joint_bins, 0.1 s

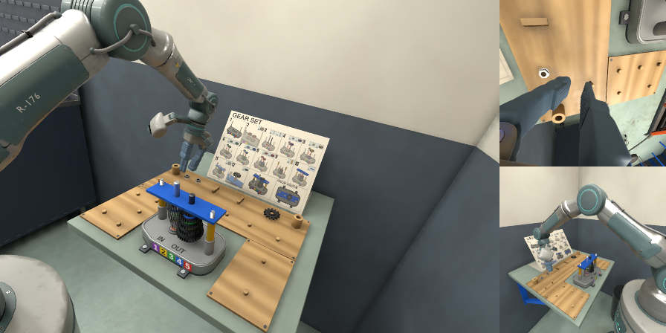R joints 17 49 75 6 70 -67, 621 -152 82, -20 17 -97, -70 66 26, 22. Torso joints 198. Base. Camera -104 -390 503, 89 0 -45, 8 -98 16

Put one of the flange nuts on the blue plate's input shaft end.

126 139 111 130 135 134 62 128 128 128 128
